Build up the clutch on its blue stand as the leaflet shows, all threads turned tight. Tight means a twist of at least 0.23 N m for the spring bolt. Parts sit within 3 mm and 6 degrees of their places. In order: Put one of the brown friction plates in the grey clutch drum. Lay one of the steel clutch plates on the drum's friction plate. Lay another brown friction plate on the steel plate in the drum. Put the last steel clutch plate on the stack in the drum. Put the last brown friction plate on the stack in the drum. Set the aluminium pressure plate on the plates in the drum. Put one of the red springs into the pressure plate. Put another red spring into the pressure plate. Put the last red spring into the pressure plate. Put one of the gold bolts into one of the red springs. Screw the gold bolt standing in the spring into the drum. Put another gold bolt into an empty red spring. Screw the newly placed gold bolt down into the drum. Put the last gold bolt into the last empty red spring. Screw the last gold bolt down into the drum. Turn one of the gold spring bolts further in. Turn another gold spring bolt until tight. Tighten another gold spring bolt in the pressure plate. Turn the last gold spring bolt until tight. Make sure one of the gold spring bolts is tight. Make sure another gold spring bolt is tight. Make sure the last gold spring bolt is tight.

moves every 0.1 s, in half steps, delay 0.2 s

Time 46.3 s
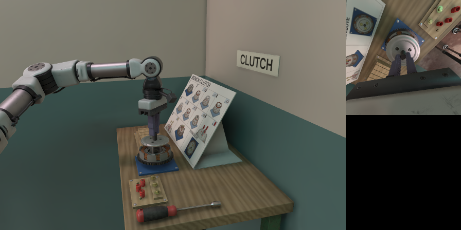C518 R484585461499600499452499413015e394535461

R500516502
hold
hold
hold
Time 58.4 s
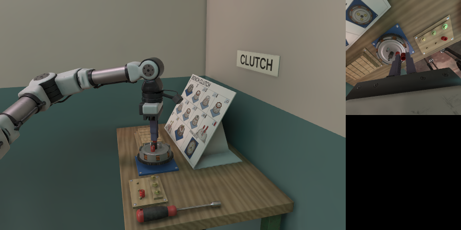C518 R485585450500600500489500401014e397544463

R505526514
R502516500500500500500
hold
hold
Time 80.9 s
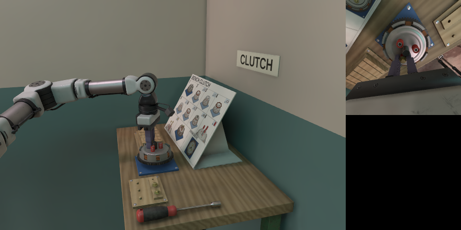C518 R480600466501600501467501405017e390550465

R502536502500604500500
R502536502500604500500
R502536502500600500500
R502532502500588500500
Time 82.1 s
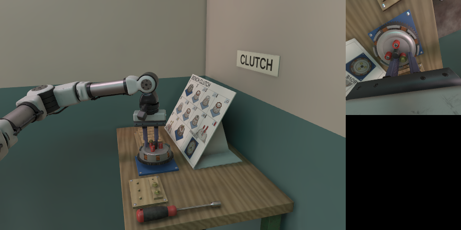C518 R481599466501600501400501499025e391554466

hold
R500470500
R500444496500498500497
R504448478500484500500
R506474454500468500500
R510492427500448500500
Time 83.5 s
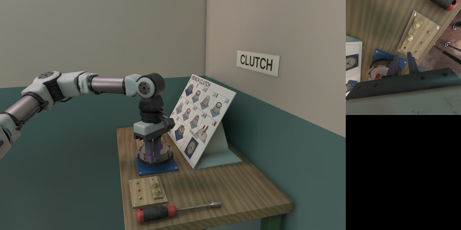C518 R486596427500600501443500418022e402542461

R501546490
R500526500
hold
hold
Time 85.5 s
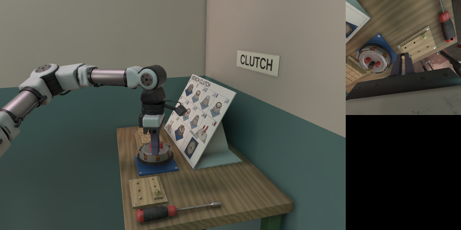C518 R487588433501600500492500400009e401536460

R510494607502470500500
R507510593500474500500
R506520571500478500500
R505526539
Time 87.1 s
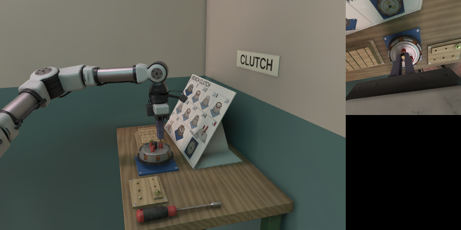C518 R489590463500600500522500402009e399539461

R500502500
R500506500
R500510500
R500512500
R500508500
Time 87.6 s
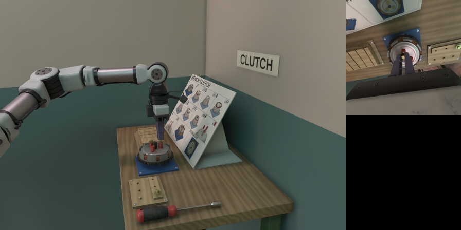C518 R489591463500600500522500402009e399539461

hold
hold
R500506500
R500510500
R500508500
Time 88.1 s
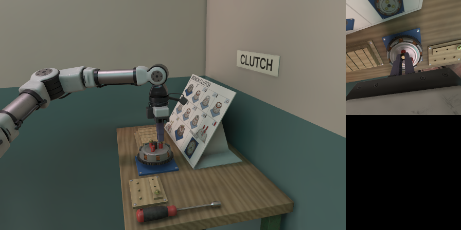C518 R489592463500600500522500402009e399540461

R500502500500498500516
hold
hold
hold
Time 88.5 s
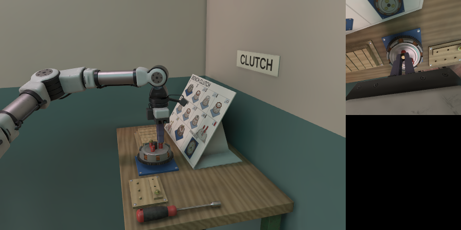C518 R489593463500600500522500402009e399540461

hold
hold
hold
hold
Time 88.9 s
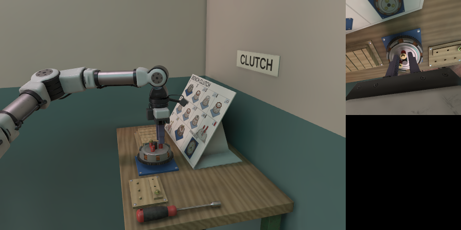C518 R490593463500600500522500403025e399540461

R500508502
R500514504500500500496
R490512505
R482504505
R487498491
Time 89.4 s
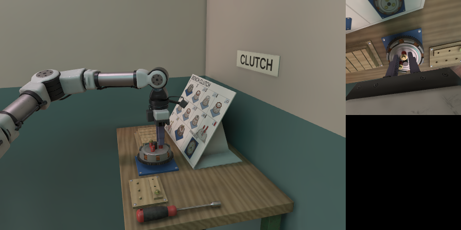C518 R489595463500600500522500403025e399541462

R502498478
R523500486
R538500499
R531500512500502498500
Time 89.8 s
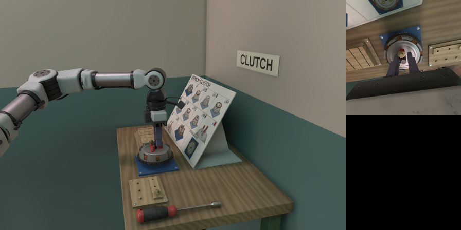C518 R487595462500600500523500403022e396541462

R508500521
R479500514
R462500499
R469500486
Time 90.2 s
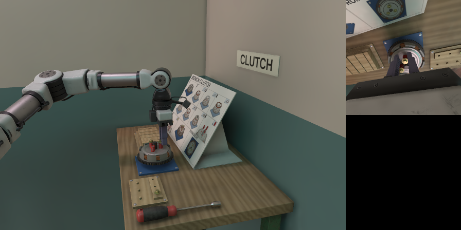C518 R492595464501600501522500402023e401541461

R494498477
R523500484
R540500499
R531500512
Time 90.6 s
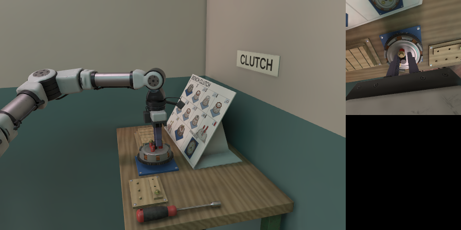C518 R488595462501600501523501403023e396540462

R508500521
R477500514
R462500499
R469498486
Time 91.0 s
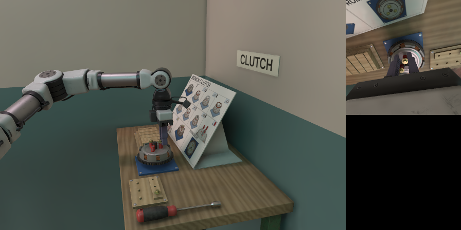C518 R492595464501600501522501402021e401541461

R494498477
R523500484
R538502499
R531502512
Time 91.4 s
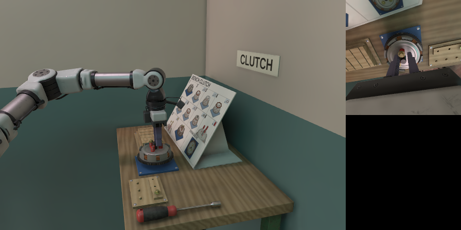C518 R488595462501600501523501403023e396540462

R508500521
R479500514
R462500499
R469500486
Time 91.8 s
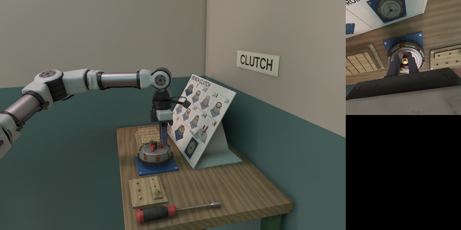C518 R492595464501600501522501402021e401541461

R492500477
R521500486
R538500499
R531500512
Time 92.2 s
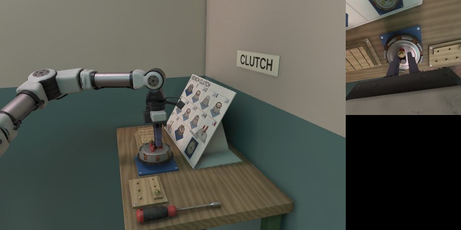C518 R487595462501600501522501403022e396540462

R508500521
R479500514
R462500499
R469498486
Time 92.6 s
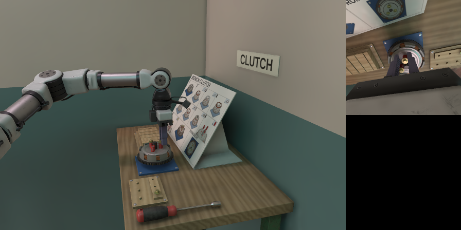C518 R492595464501600501522500402022e401541461

R494498477
R523500486
R540502499
R531500512
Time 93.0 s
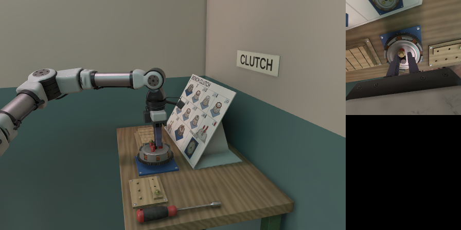C518 R488595462501600501523501403023e396540462

R506500521
R477500514
R462500499
R471500486
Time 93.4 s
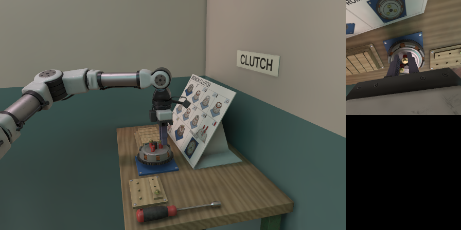C518 R492595464501600501522501402021e401541461

R494500477
R521500486
R538500499
R531500512
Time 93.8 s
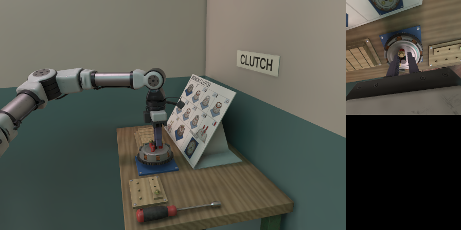C518 R487595462501600501523501403022e396540462

R508500521
R479500514
R462500499
R469500486
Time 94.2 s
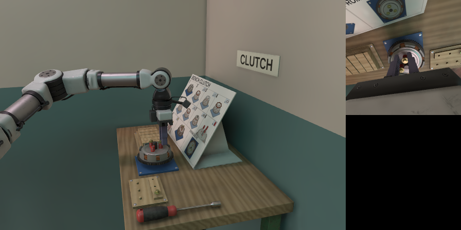C518 R492595464501600501522500402022e401541461

R492500477
R523500486
R540500499
R531500512
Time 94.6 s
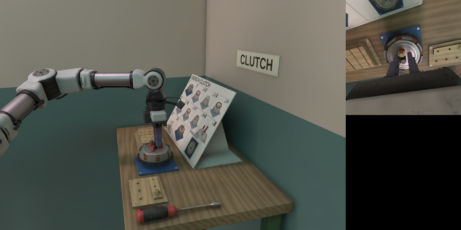C518 R487595462501600501523501403023e396540462

R509500519
R489502509498500500503
R483504493498494500500
R487510493500460500500
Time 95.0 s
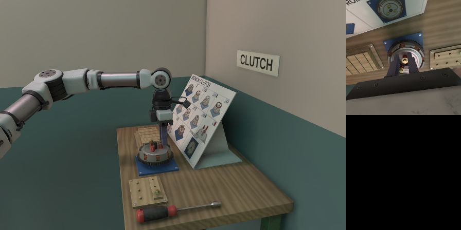C518 R492595464501600501522501402022e401541461

R498514498500422500500
R502516502500402500500
R500514502500406500476
R498510500500440500500
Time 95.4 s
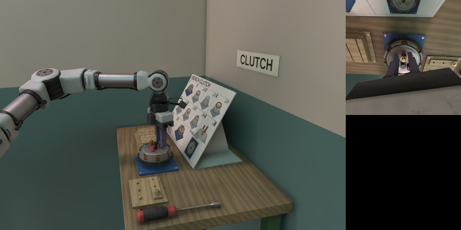C518 R490598463501600500556500417024e399540461

R500504500
hold
R500500500500500500500
hold
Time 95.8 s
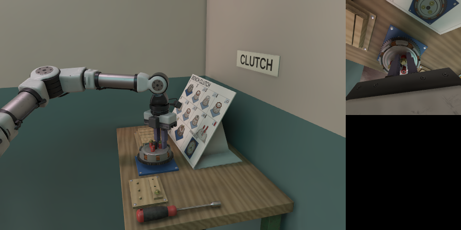C518 R490599463501600500582500442017e399538461

R500502500
R500512500500508500500
R500526500500520500500
R502532500500550500500
R502534498500580502500
